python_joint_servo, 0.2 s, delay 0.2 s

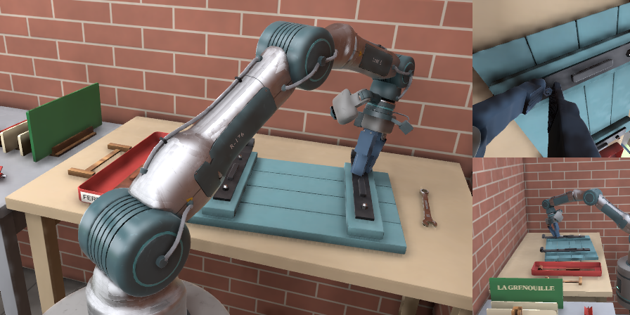R joints 30 49 58 0 91 -90, 576 -316 58, -27 16 -95, -82 47 31, 12. Torso joints 29. Base. Camera -460 -280 518, 88 23 -41, 27 -96 4
arm.servo_j([0.526, 0.864, 1.006, 0.004, 1.583, -1.575])
arm.gripper.move(0.012)
torso.move(0.029)
base.move(0.000, 0.000, 0.000)

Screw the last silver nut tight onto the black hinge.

arm.servo_j([0.603, 0.793, 1.149, 0.223, 1.425, -0.856])
arm.gripper.move(0.008)
